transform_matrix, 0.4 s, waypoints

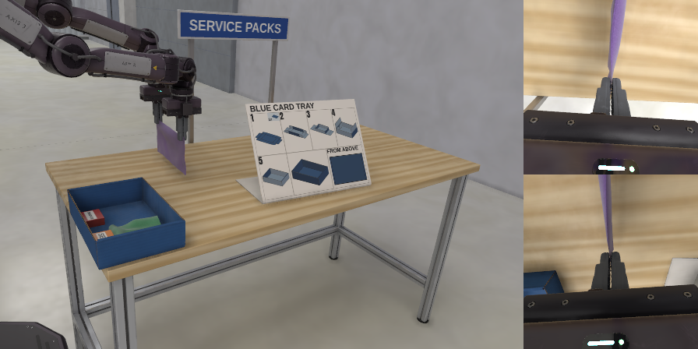R 647 -49 145, 0 0 -100, 100 0 0, 2. L 650 163 144, -1 0 -100, -100 0 1, 2. Base. Camera 141 -1214 533, 54 76 -37, 83 -55 7
right matrix: 0.001 1.000 -0.004 0.647 1.000 -0.001 -0.002 -0.049 -0.002 -0.004 -1.000 0.145; gripper: 0.002
left matrix: -0.002 -1.000 -0.005 0.650 -1.000 0.002 -0.004 0.163 0.004 0.005 -1.000 0.144; gripper: 0.002
base: 0.000 0.000 0.000

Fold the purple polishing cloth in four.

right matrix: -0.041 0.999 0.008 0.638 0.999 0.041 0.000 -0.056 0.000 0.008 -1.000 0.145; gripper: 0.000
left matrix: 0.047 -0.999 0.016 0.631 -0.999 -0.048 -0.004 0.157 0.004 -0.016 -1.000 0.145; gripper: 0.000
